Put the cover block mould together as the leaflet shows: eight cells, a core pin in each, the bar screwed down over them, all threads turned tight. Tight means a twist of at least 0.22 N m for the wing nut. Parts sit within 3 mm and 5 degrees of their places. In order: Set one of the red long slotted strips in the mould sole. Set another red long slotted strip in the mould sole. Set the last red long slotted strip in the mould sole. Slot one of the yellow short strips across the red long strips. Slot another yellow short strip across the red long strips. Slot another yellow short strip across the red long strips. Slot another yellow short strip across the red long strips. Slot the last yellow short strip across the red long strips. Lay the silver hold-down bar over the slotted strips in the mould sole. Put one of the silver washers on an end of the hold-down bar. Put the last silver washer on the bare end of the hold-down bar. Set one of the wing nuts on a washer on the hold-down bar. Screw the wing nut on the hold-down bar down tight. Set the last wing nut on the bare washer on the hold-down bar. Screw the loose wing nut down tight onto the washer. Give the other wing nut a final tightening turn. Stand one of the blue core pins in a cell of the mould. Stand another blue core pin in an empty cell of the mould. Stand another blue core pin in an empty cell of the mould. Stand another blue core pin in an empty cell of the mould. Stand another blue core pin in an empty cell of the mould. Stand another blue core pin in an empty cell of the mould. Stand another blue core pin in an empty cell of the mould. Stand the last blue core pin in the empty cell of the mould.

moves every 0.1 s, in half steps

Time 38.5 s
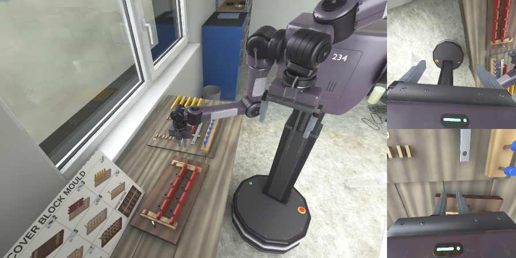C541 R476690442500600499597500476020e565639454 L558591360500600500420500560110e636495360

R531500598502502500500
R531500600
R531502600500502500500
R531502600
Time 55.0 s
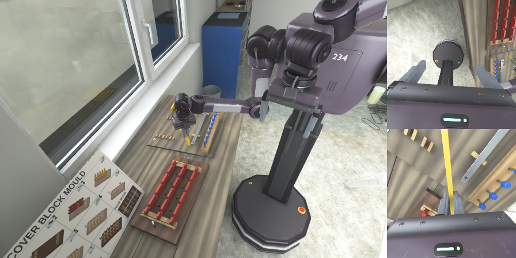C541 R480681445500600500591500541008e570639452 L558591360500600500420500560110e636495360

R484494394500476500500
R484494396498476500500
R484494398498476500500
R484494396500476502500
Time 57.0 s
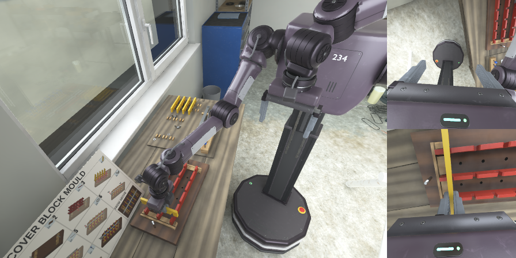C541 R463685350500600500538500593008e526618414 L558591360500600500420500560110e637495360

R504504501
R504502501
hold
hold
hold
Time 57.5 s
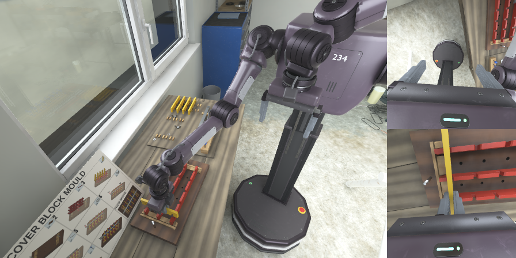C541 R463686349500600500538500593008e526618414 L558591360500600500420500560110e637495360

R504496503
hold
R504498503500498500500
R504502503
R504506501
R504514501
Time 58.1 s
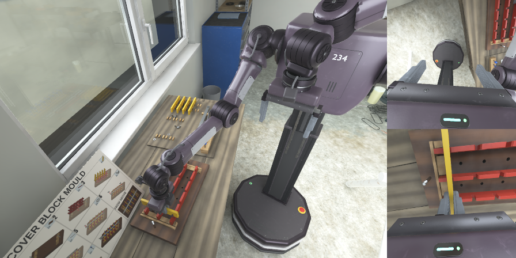C541 R463687350500600500537500593008e526618414 L558591360500600500420500560110e637495360

R504520503
R504522503
R502522500
R502522500
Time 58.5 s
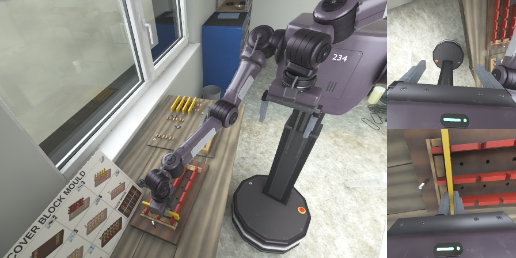C541 R463693349500600500537500593008e525617413 L558591360500600500420500560110e637495360

R504518503
R504514503
R504506501
R504500503
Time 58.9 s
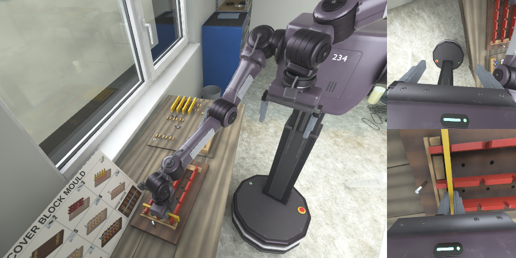C541 R463696349500600500537500593008e524615412 L558591360500600500420500560110e637495360

hold
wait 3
R506498503
hold
hold
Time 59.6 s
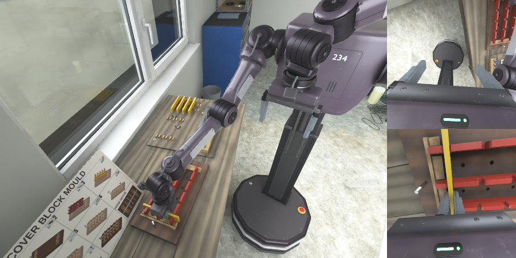C541 R463697350500600500537500593008e524615412 L558591360500600500420500560110e637495360

R506498503502498500512
hold
R504498503500500500500
hold
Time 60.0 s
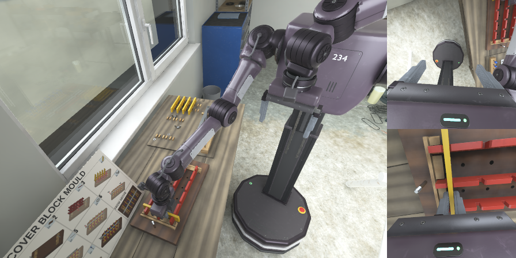C541 R463697350500600500537500593017e524615412 L558591360500600500420500560110e637495360

hold
hold
R504492503
R504488503
R504480501
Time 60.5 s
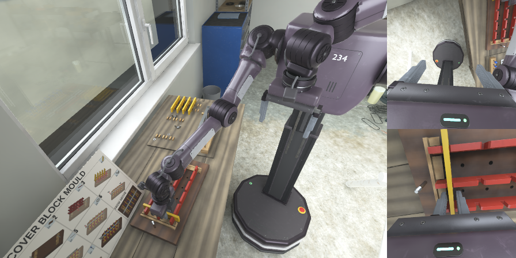C541 R463696350500600500537500593020e524616413 L558591360500600500420500560110e637495360

R504472501
R506466515500504500503
R510464540500508500500
R512468567500514500500
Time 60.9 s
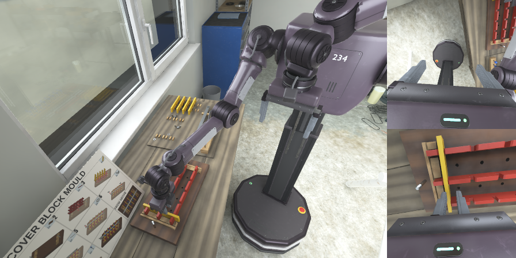C541 R463689354500600500539500592020e528621417 L558591359500600500420500560110e637495360

R514482591500520500500
R516494606500524500500
R516500608502524500500
R516502608502524500500
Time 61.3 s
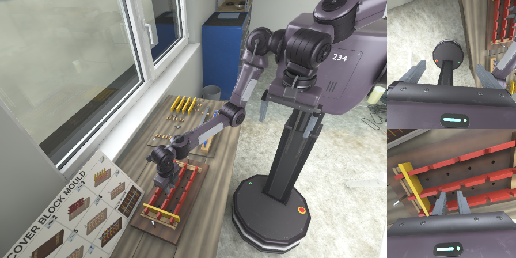C541 R466687375500600500554500584023e538632431 L558591360500600500420500560110e637495360

R516502606500524500500
R516502606500524500500
R516500606502524498500
R516500606502524500500
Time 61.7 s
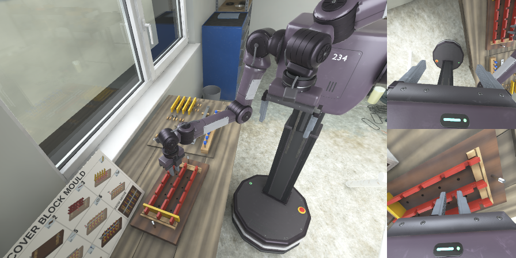C541 R469688399500600500569500572023e548637443 L558591360500600500420500560110e637495360

R516500606500524500500e544510529
R516502606500524500500e541508521
R516502606502524500500
R516500604502524500500
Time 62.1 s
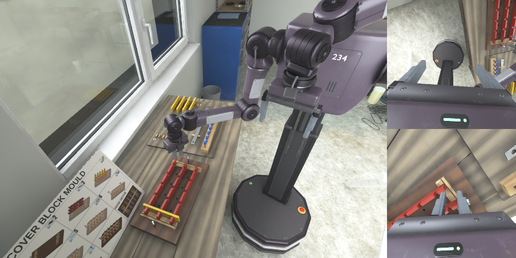C541 R472688422500600500581500559023e559639449 L558591360500600500420500560110e637495360

R514500603500524500500
R514500605500522500500
R516500606502522500500
R516500606502524500500
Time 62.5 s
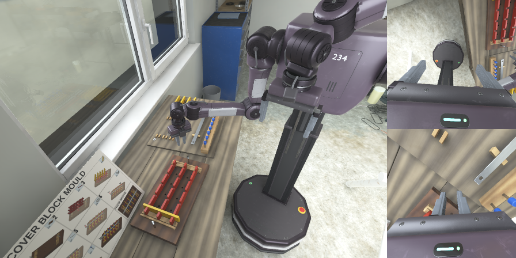C541 R474689446500600500590500543023e565639451 L558591360500600500420500560110e637495360

R514502605500524500500
R514500605500524500500
R514500603500524500500
R516500604502524500500
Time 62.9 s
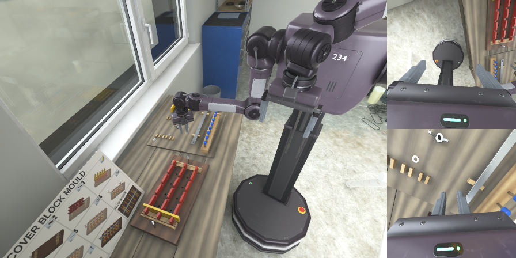C541 R477689469500600499597500526023e565639450 L558591360500600500420500560110e636495360

R516500606502524500500
R516500608500524500500
R514500605500524500500
R514500603502524500500
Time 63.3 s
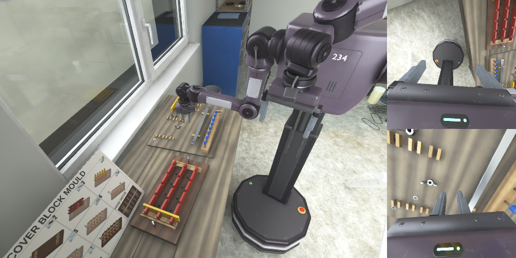C541 R480690493500600499600500507023e561639452 L558591360500600500420500560110e636495360

R514500605502522500500
R516500608502524500500
R516500606502524500500
R516500604500522500500
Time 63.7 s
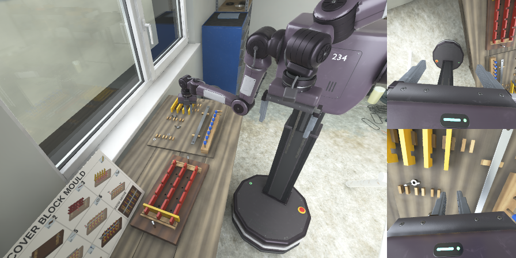C541 R483690516500600500599500489023e553638459 L558591360500600500420500560110e637495360

R515500599500522500500
R513504587502520500500
R510506566502516500500
R507508544502510500500
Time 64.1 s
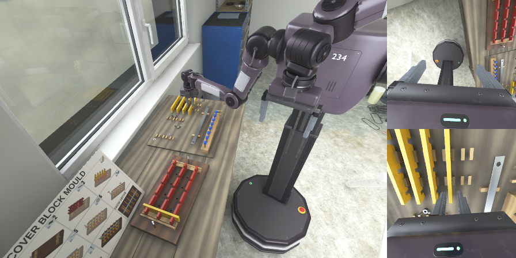C541 R485692535500600500597500475023e546635469 L558591360500600500420500560110e637495360

R506508527500506500500
R506508515
R505506507502502500500
R503504505
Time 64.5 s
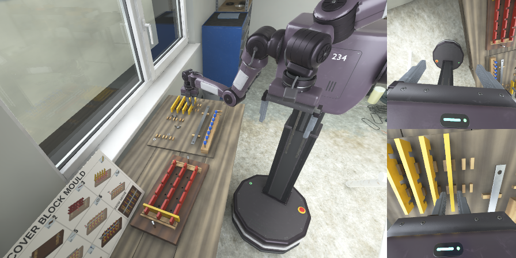C541 R485694539500600500596500471023e545634471 L558591360500600500420500560110e637495360

R502504502
hold
hold
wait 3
R502498498
